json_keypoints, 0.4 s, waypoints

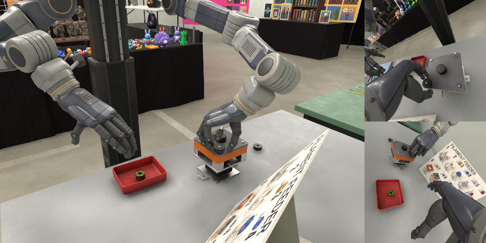R 439 -220 168, 0 0 -100, 73 68 0, 96, tips 16 -24 117, 21 117 118, 4 118 119, -12 118 115, -28 115 95. L 526 49 124, 0 0 -100, 86 51 0, 36, tips 16 -21 124, 23 -72 125, 6 -72 125, -10 -40 63, -21 -39 58. Base. Camera 955 -346 472, -75 49 -44, 55 84 0
{"right": {"points": [439.7, -219.7, 288.0, 397.1, -259.6, 168.2, 481.8, -180.4, 167.8], "thumb": [15.5, -23.8, 117.0], "index": [20.9, 116.6, 117.7], "middle": [4.2, 117.5, 119.0], "ring": [-12.2, 117.7, 114.9], "little": [-28.2, 114.6, 94.7]}, "left": {"points": [526.0, 48.9, 243.7, 549.7, 63.7, 123.7, 501.3, 35.1, 123.7], "thumb": [15.9, -21.1, 123.9], "index": [23.3, -72.1, 125.2], "middle": [6.1, -72.5, 125.0], "ring": [-10.1, -40.3, 63.5], "little": [-21.1, -38.7, 57.7]}, "base": [0.0, 0.0, 0.000]}

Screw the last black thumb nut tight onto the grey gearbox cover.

{"right": {"points": [439.6, -219.8, 288.0, 397.1, -259.7, 168.2, 481.7, -180.4, 167.9], "thumb": [15.5, -24.5, 116.5], "index": [20.8, 117.4, 116.8], "middle": [4.3, 117.4, 119.2], "ring": [-12.1, 117.5, 115.2], "little": [-28.1, 114.8, 94.7]}, "left": {"points": [525.6, 48.3, 254.9, 549.3, 63.1, 134.9, 501.0, 34.5, 134.9], "thumb": [15.7, -21.3, 123.9], "index": [23.3, -72.1, 125.1], "middle": [6.1, -73.2, 125.1], "ring": [-10.1, -40.3, 65.9], "little": [-21.0, -38.8, 59.1]}, "base": [-0.2, -0.1, 0.000]}
